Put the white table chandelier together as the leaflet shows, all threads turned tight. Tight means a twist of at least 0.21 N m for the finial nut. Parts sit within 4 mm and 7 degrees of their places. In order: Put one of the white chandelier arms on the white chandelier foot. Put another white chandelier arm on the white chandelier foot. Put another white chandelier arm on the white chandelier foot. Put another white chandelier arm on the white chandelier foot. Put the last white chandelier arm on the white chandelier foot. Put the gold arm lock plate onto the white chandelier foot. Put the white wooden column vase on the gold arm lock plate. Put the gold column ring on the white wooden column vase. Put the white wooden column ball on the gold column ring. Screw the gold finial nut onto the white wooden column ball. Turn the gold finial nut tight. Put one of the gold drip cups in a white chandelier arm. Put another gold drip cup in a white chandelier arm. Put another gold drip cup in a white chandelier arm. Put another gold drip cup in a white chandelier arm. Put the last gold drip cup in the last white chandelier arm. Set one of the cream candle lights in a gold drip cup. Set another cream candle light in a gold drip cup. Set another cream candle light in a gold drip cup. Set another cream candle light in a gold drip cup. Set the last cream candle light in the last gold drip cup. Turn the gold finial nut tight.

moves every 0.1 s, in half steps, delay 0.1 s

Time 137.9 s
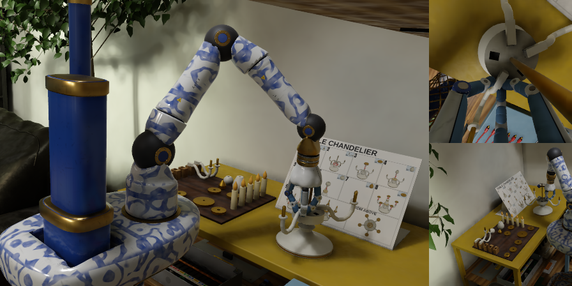C514 R572616518506599510574502433011t500481646i508507644m492507643e505504527

Rt500498500i503501500m497500500
Rt500495500i509504501m492503501
Rt500494500i513505502m488505502
Rt500497500i510504502m489505502
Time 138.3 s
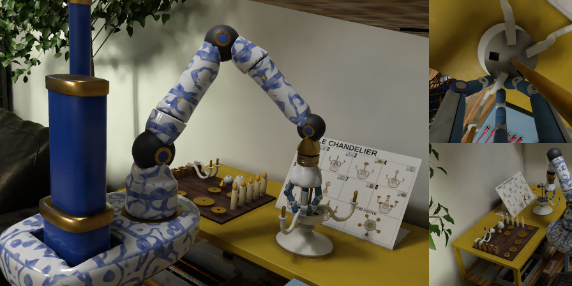C514 R572616518506599510574502433028t500475646i518511645m483510645e505504527

Rm494503502
R500496500i502501501
R499480498
R497458497500498500500
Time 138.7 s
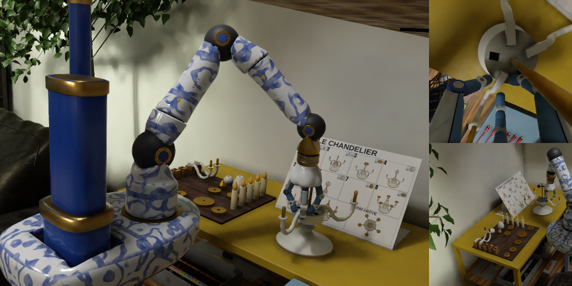C514 R572614518506599510574502433034t500475646i521513646m479512646e504503527

R496428495500492500500
R499404498502488499500i501500500
R500392497502484499500
R500390500500482500500
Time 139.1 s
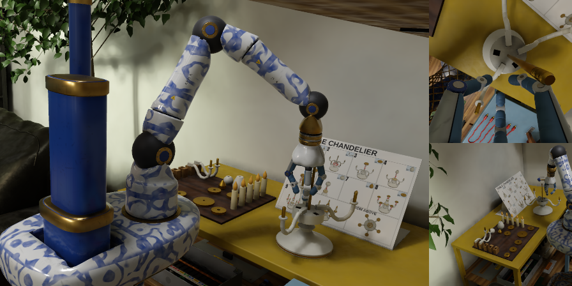C514 R572595518507599512580502439034t500475646i522513646m479512646e495497522

R501390502500482500500
R499388506501480502500
R494392518503478500500
R492400535502474499500t500497500i503501500m497502500
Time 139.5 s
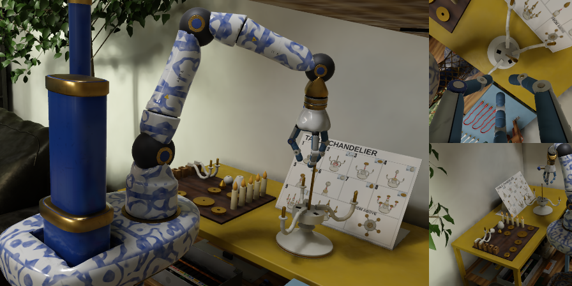C514 R571568520506599514589501454034t500475646i522513646m479512646e488494517

R484420560502470499500t500496500i503502500m496502500
R479444585503468500500
R473476600503470500500
R472504605503474500500
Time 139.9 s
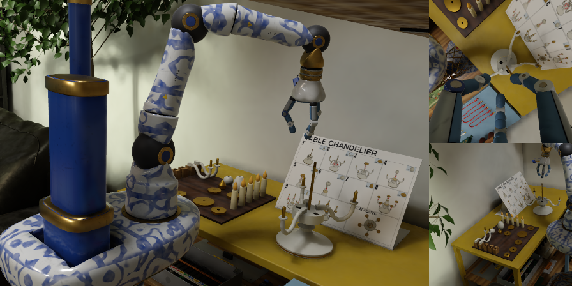C514 R567558536503599515596501472041t500471646i525514646m475514646e484493516

R472524605503476500500
R471534604503478500500
R469536601504478499500
R467536599504478499500
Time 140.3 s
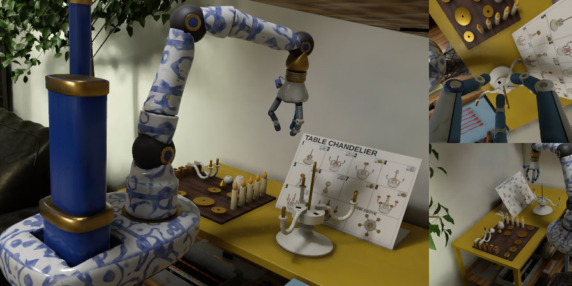C514 R559566561501598518600501492042t500471646i525515646m475514646e483494521

R466536598503478500500
R465538599503478500500
R461538597504478499500
R459536595504478499500e499512540
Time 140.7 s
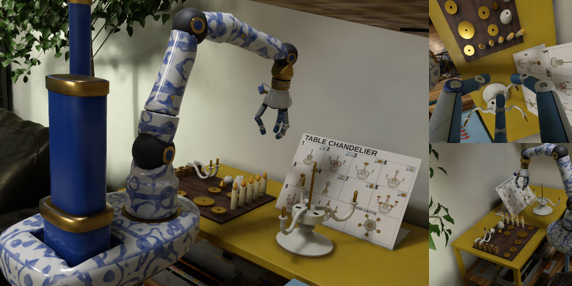C514 R552573580498598519600501506042t500471646i525515646m475514646e484495528

R457536592503478500500
R454538595503478500500
R452536593504480499500
R448536592503480500500
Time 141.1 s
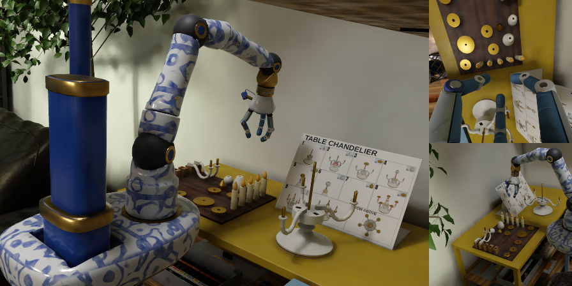C514 R541581601495598519597501522042t500471646i525515646m475514646e484499537

R447538590503478500500
R447538587503478500500
R444536587504478499500
R440536585503478500500
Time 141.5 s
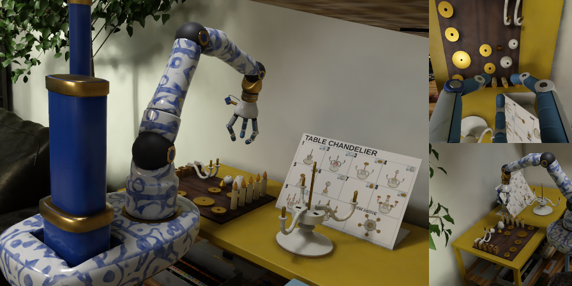C514 R527591622491598519592500540042t500471646i525515646m475514646e484504548

R438536585504480502500
R438538585504480502500
R437536580503478500500
R434536580503478500500
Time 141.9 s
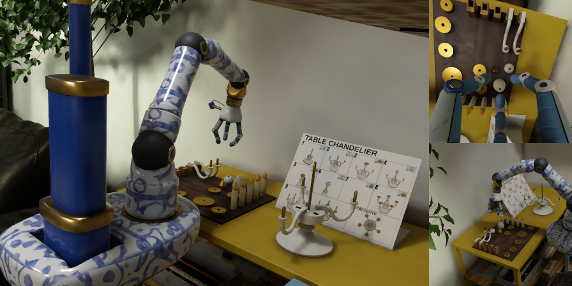C514 R513599640487597519584501554042t500471646i525515646m475514646e483512559

R433536579504480502500
R431536580504480502500
R431536580503478500500
R434540577503478500500
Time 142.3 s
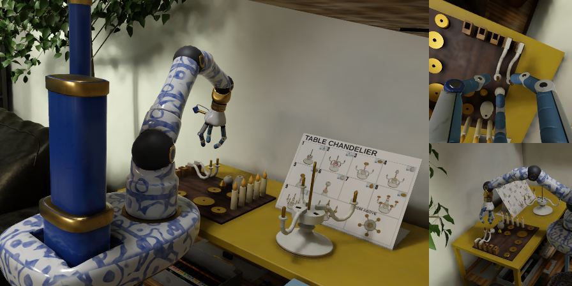C514 R499606655484597518576501566042t500471646i525515646m475514646e481523571

R442556565504480502500
R455570552504482502500
R474566532503486500500
R490550513503492500500e496528517
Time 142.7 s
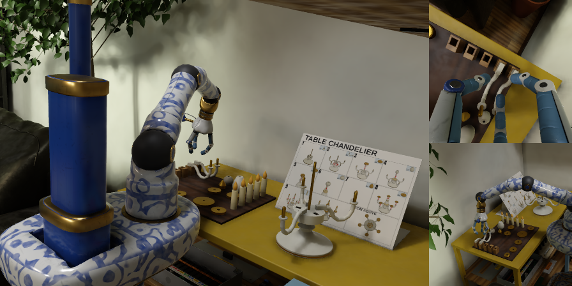C514 R489619666481597516566500575042t500471646i525515646m475514646e480537580

R498524501
R502506499
hold
hold
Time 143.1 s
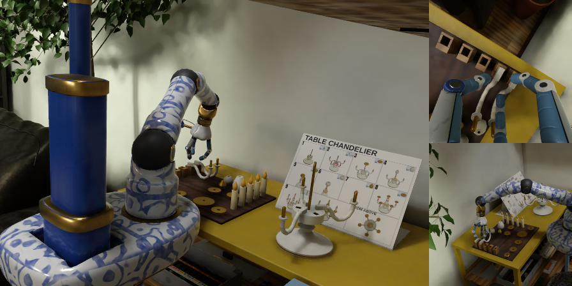C514 R489623667480597517565500576042t500471646i525515646m475514646e479538581

R500500500
hold
R500504500
R502512499
R502526499
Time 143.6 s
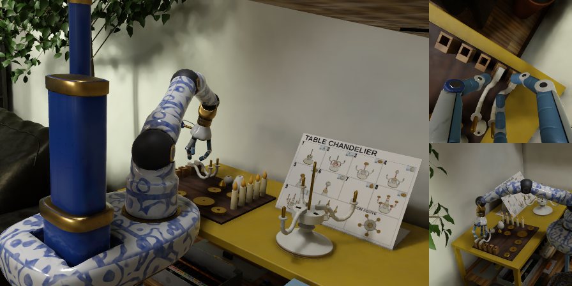C514 R489624667480597517565500576042t500471646i525515646m475514646e480538581

R500538500
R500540500
R500530500
R500518500
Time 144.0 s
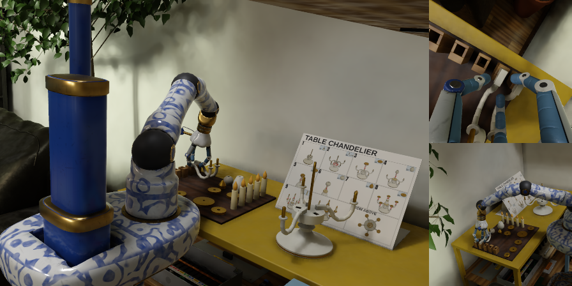C514 R489632667480597517565500576042t500471646i525515646m475514646e480542583

hold
hold
Rt500502500i498499500m502499500
Rt500508500i493496500m507496500
Rt500512500i490494500m510494500
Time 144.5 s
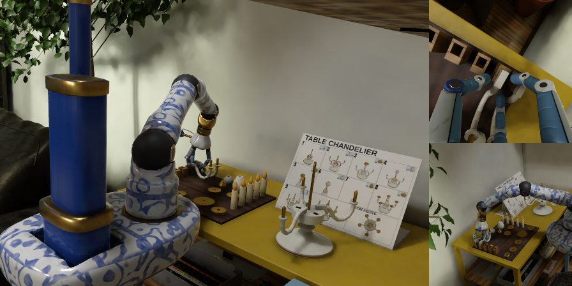C514 R489633667480597517565500576040t500472646i524514646m476514646e480542583

Rt500511500i490494500m510494500
Rt500503498i496497498m504498498
Rt500507497i492495496m508495496
Rt500508497i491495496m508495496
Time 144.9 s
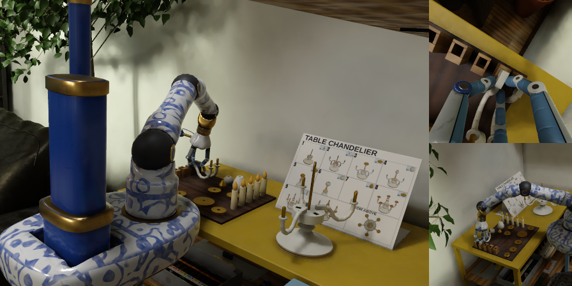C514 R489633667480597517565500576018t500482646i514508645m486508645e480542583

Rt500509497i492495497m508495497
Rt500510496i495495497m506495497
Rt500510496i496494497m505494497
Rt500511495i495493496m504493497
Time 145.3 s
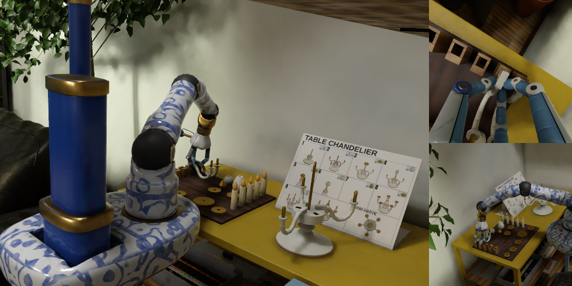C514 R489632667480597517565500576012t500483646i510508644m491508644e480542583

Rt500512495i494492496m505492497
Rt500513494i494491495m505491496
Rt500514493i493490495m506490495
Rt500515492i493490494m506489494
hold
R500498500t500517491i492488493m508488493
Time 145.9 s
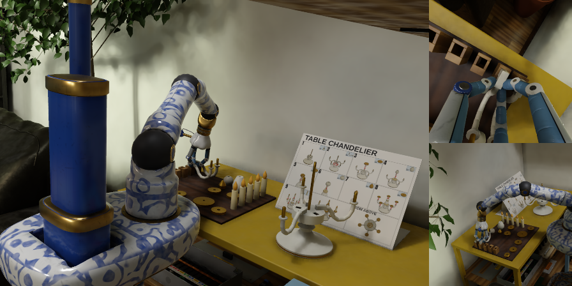C514 R489632667480597517565500576010t500484646i508507644m491507644e480542583

R500486500m508487493
R500470500t500518491
R500454500t500515493i496489496m504490496
R500444500t500514494i498490497m502491497
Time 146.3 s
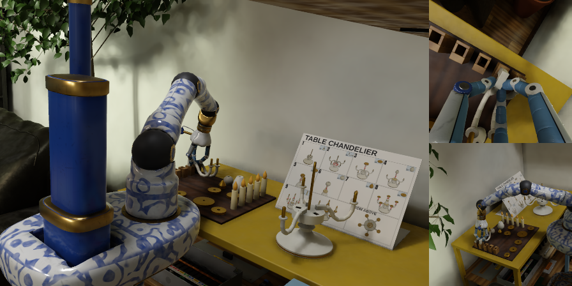C514 R489625667480596517565500576009t500483646i508506644m492506644e480539582

R500444500t500515492i497490496m502490496
R502452499t500515492i499491497m500491497
R502472499i498490496m501491497
Rt500517491i497489496m503489496
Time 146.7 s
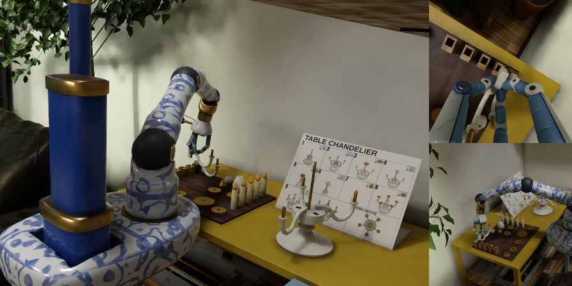C514 R489617667480597517565500576009t500483646i508506644m492506643e480536580

Rt500520489i495487494m505488495
hold
R500496500t500519490m504488495
R500480500500506500500i496487495m503488495
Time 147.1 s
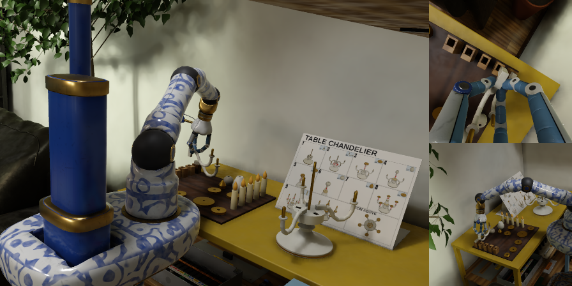C514 R489617667480597517566500576009t500483646i508506644m492505644e480536580

R502458496500514500500
R507432484499530498500t500518490i497487495m502488496
R515416467497544500500
R523426450497550500500
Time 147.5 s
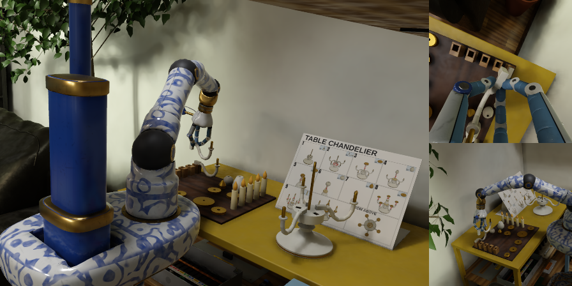C514 R491602662485597521582500557009t500482646i508506644m492505644e477526574

R532448435496554498500i498488496m501489496
R541470420496556498500
R545488409496554501500
R548500404496554501500
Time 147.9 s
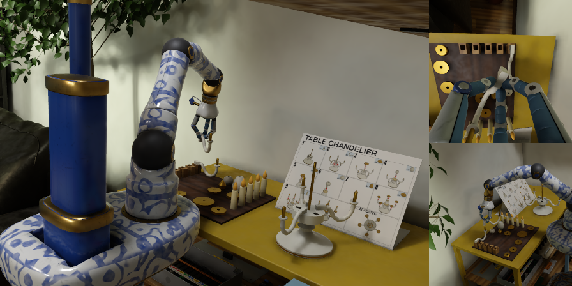C514 R500596647493597523597501524009t500482646i508506644m492505644e473511561

R551506404496554501500t500520489i497487495m502488496
R549508403496556501500e484466451
R551508401496556501500
R551508401496554501500
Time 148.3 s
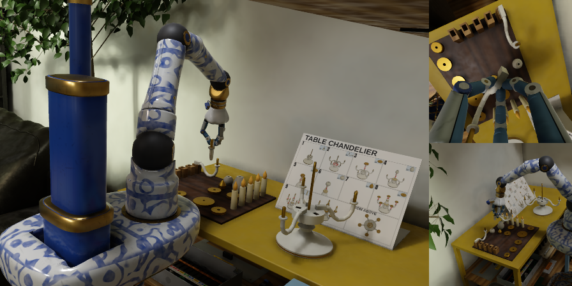C514 R511598626502597523598502482009t500482646i508506644m492505644e470502549

R551508401496554501500
R551508404496554501500
R551508404496554501500
R552508403496556501500
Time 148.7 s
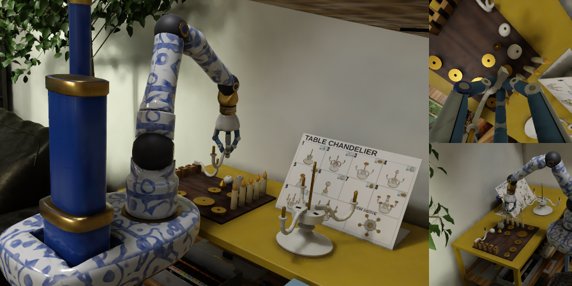C514 R523600605509598519583503444009t500482646i508506644m492505644e470498540

R552508403497556503500
R551508404497554503500
R552508403497554503500
R552508403498556501500i498488496m501489496
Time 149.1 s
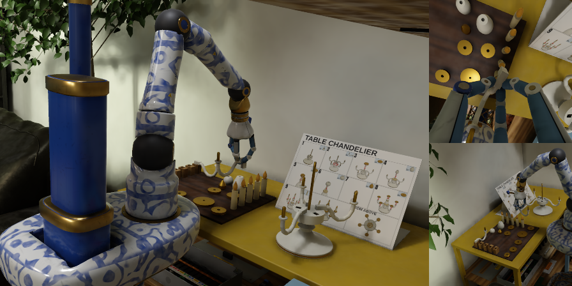C514 R536602581514598513548504413009t500482646i508506644m492505644e472495533

R552506406498556501500
R552506406497554503500
R554508404497554503500e512504508
R552508403498554501500e514506514
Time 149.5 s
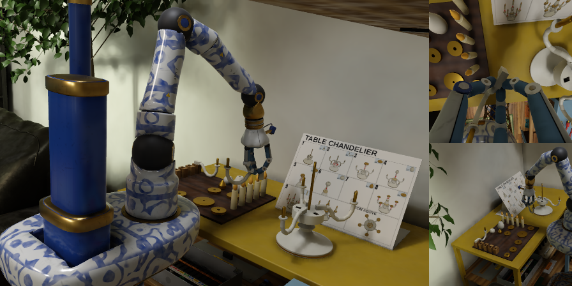C514 R548604560516599506509505400009t500483646i508506644m492505644e475495531

R551508404498554501500
R552508406500554503500
R551506411501552502500
R540504429500542500500
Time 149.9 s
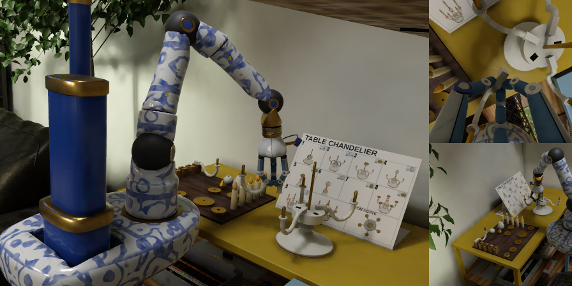C514 R558605542515599501474506404009t500483646i508506644m492505644e481497535

R525502451499528498500
R512502477
R505500493498504501500
hold
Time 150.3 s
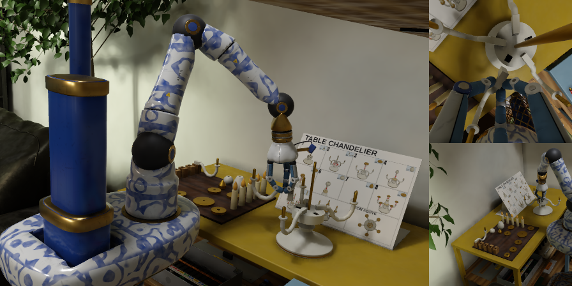C514 R561606535515599499461505408009t500483646i508506644m492505644e484498537

hold
hold
hold
R510502497
R521504491
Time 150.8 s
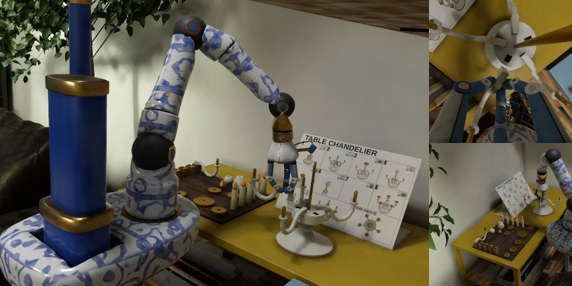C514 R562606535515599499461505408009t500483646i508506644m492505644e484499538

R528508487498500501500
R528512487i497487495m501488496
R518516493498500501500
R506516498
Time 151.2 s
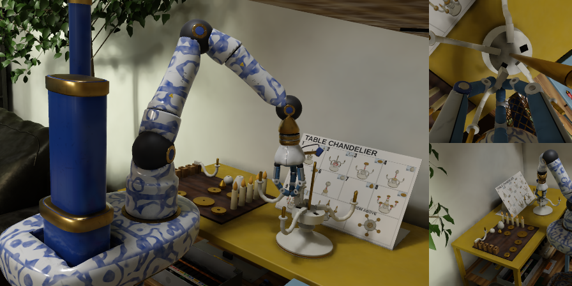C514 R567609533514599497461503408009t500483646i508506644m492505644e490502541

R500514500
R500510500
R500506500
hold
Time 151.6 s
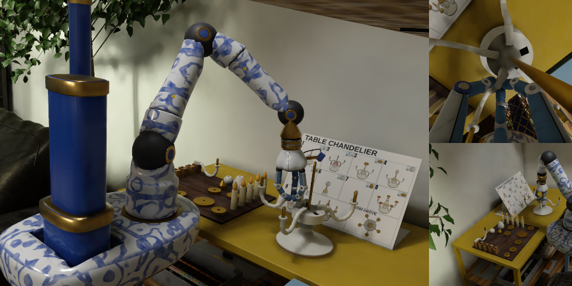C514 R567611533514599497461503408009t500482646i508506644m492505644e491503542

hold
hold
R500508500501500502500
R500516500
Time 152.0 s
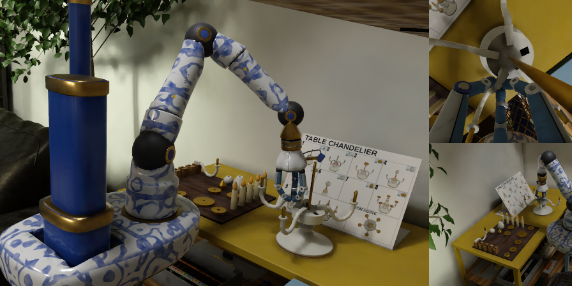C514 R567612533514599498461503408009t500482646i508506644m492505644e492503542

R502520499501500502500
R499520498t500516492i496494497m503495498
R500512500t500506498i499497499m500497499
R500502500501500502500t500499500i501500500m499500500
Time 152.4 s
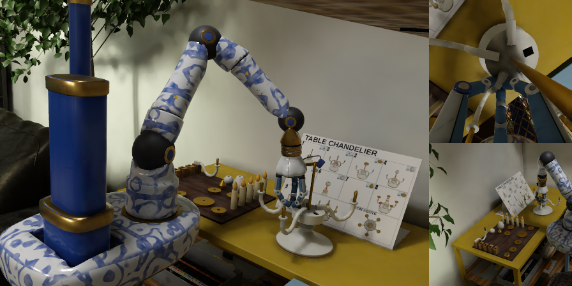C514 R567616532513599498461503408010t500482646i508507644m492506644e494504543

Rt500498500i502500500
Rt500498499i502500500m498500500
R500500500t500498499i503501500m497501500
Rt500495500i508503501m492504501
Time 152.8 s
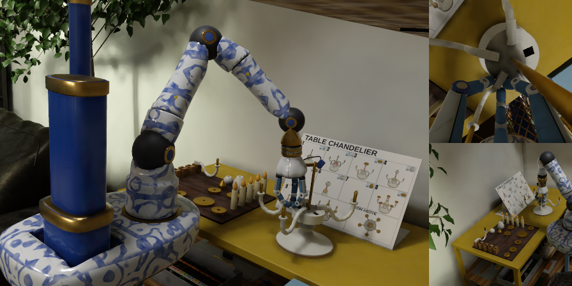C514 R567616532512599498461503408016t500479646i510508644m489507644e495504542

Ri511505502m490505502
Ri509504502m491504502
Ri507503502
R500498500i505502502
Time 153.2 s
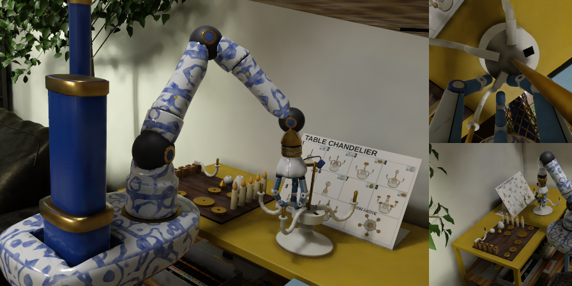C514 R567616532512599498461503408031t500475647i519511645m480511646e495504542

R497482500i505502502m498501501
R496464501500498500500t500497500i506503501m496502501
R492442509500494500500t500496500m496503500
R488432520500486500500i502501500
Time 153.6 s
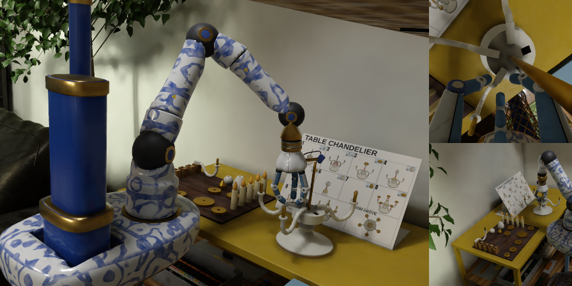C514 R566606534513599499464504407041t500472647i526514647m476514646e490501540

R476446546499474498500m498501500
R465470570499464498500
R456488588499456498500
R455494594499452498500
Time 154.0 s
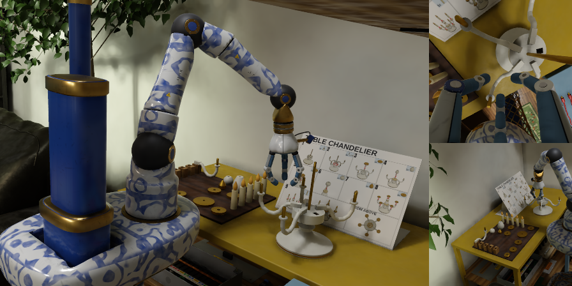C514 R559600547514599501488503401042t500471647i526514647m475514647e481497535

R454494595499452498500
R454494595500452497500
R454494595500452497500
R454494595502452499500
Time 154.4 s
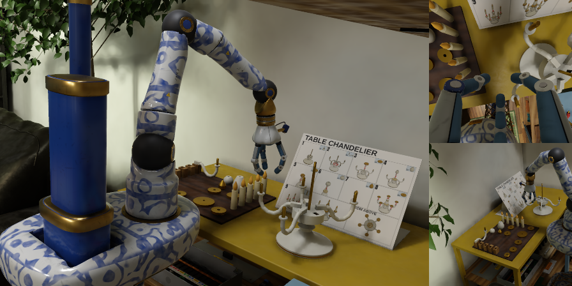C514 R547599571515599506528501404042t500471647i526514647m475514647e475496534

R454494595502452499500
R452494593502452499500
R454494595502452499500
R454494595502452499500
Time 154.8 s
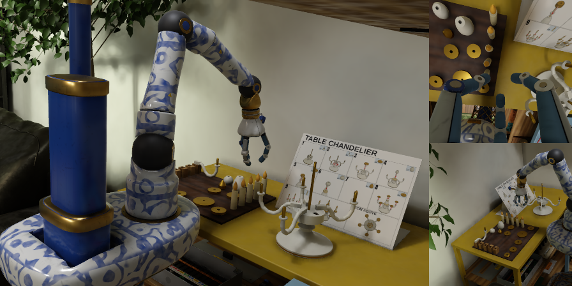C514 R538598589514599511557501418042t500471647i526514647m475514647e473497538

R454494595502452499500
R454492595503452497500
R454494595503452497500
R455494594503452497500
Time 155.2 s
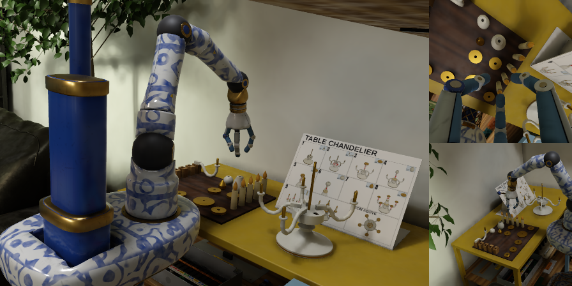C514 R526596612510598516585500448042t500471647i526514647m475514647e472500544

R455494594503452500500
R456494595503452500500
R455494596504454499500
R454494595504454499500
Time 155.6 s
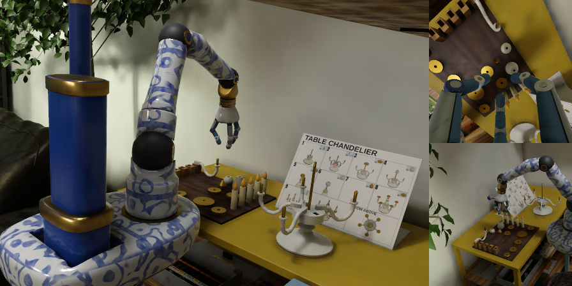C514 R515595633504598520598500481042t500471647i526514647m475514647e472505554

R455494594504452499500
R456494595504452499500
R458500594504452499500
R458508591506450501500
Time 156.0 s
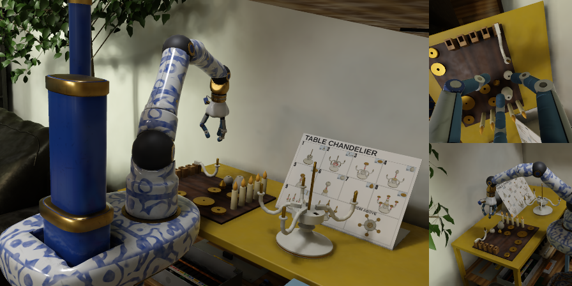C514 R506594651498598522599499513042t500471647i526514647m475514647e475515565

R463522584504450502500
R468536575504450502500
R474552566506450501500
R479566556506450501500
